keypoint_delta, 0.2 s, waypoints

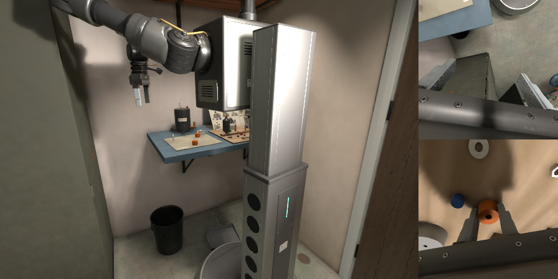R 307 325 1418, -10 98 -18, 87 0 -49, 33. L -304 80 905, 0 100 0, 0 0 -100, 110. Base. Camera 356, -1 28 96, 100 3 0

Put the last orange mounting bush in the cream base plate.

R491479498504500498496500502 L500500500 B500500500
